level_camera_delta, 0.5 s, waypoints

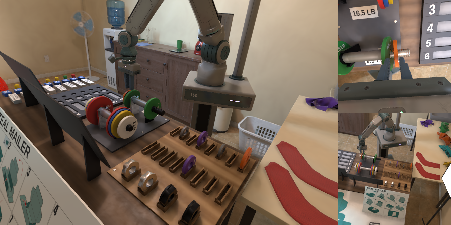R -173 336 885, 0 100 0, -77 0 64, 21. Base. Camera 471, 3 47 88, 100 -7 0

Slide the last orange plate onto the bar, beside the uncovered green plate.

R648482380499500499503 B500500500
